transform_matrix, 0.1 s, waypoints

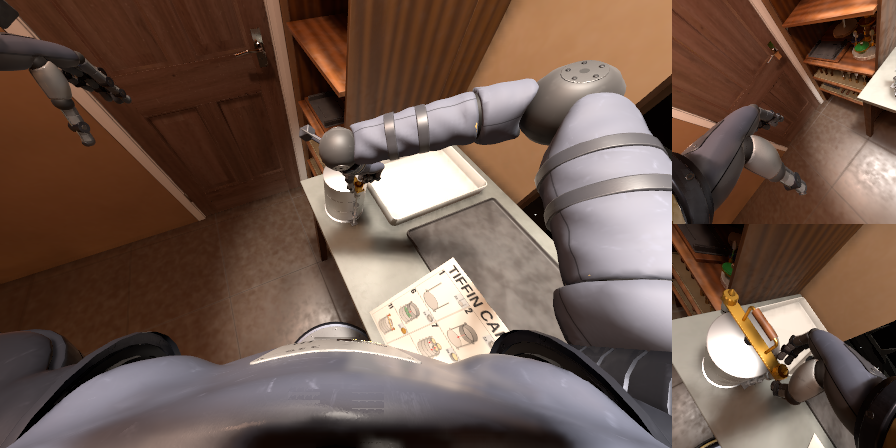R 523 -62 1012, 0 0 -100, 77 -64 0, 34, tips 15 22 124, 24 71 125, 7 71 125, -10 40 66, -21 39 59. L 480 401 1242, 0 0 -100, -100 0 0, 96, tips 15 12 123, 21 -106 124, 4 -106 125, -13 -107 122, -28 -104 102. Base. Camera 117 0 1484, 51 0 -86, 0 -100 0
right matrix: 0.641 0.768 -0.001 0.523 0.768 -0.641 0.005 -0.062 0.003 -0.004 -1.000 1.012; gripper: 0.034; thumb: 0.015 0.022 0.124; index: 0.024 0.071 0.125; middle: 0.007 0.071 0.125; ring: -0.010 0.040 0.066; little: -0.021 0.039 0.059
left matrix: 0.001 -1.000 0.000 0.480 -1.000 -0.001 -0.001 0.401 0.001 0.000 -1.000 1.242; gripper: 0.096; thumb: 0.015 0.012 0.123; index: 0.021 -0.106 0.124; middle: 0.004 -0.106 0.125; ring: -0.013 -0.107 0.122; little: -0.028 -0.104 0.102
base: 0.000 0.000 0.000

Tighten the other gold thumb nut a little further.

right matrix: 0.653 0.758 -0.001 0.523 0.758 -0.653 -0.001 -0.062 -0.002 0.000 -1.000 1.011; gripper: 0.020; thumb: 0.015 0.033 0.124; index: 0.024 0.061 0.125; middle: 0.007 0.060 0.125; little: -0.021 0.038 0.059
left matrix: 0.001 -1.000 0.000 0.480 -1.000 -0.001 0.000 0.401 0.000 0.000 -1.000 1.242
